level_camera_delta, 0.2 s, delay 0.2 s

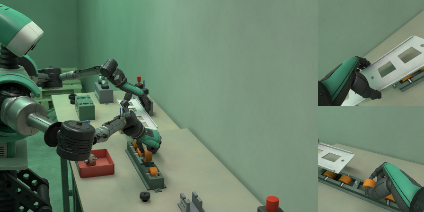R -40 697 1701, -14 86 48, 96 0 27, 10, tips 15 29 123, 15 65 125, 6 45 63, -10 43 56, -22 42 51. L -95 642 1983, 1 100 -2, -97 1 -25, 84, tips 15 3 125, 21 -96 126, 4 -97 126, -12 -97 122, -27 -94 108. Base. Camera 796, 0 30 96, 100 -1 0

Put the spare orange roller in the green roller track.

R499515501500500500490t502519493i504481494m500500500r500499500l501499500 L500499500500500500485t501460498i499523501m501512500r501506501l500499499 B500500500
